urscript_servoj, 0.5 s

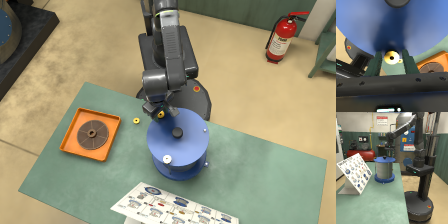R joints 5 21 98 0 61 139, 449 -102 243, 0 0 -100, 58 -81 0, 41. Torso joints 466. Base. Camera 917 -111 1170, -45 4 -89, 20 98 -6
servoj([0.0915, 0.3633, 1.7177, -0.0019, 1.0594, 2.4321])
rq_move(160)
set_torso([0.466])
set_base([0.000, 0.000, 0.0000])

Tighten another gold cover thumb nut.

servoj([0.0919, 0.3625, 1.7177, -0.0010, 1.0594, 1.2458])
set_base([0.000, 0.000, -0.0001])
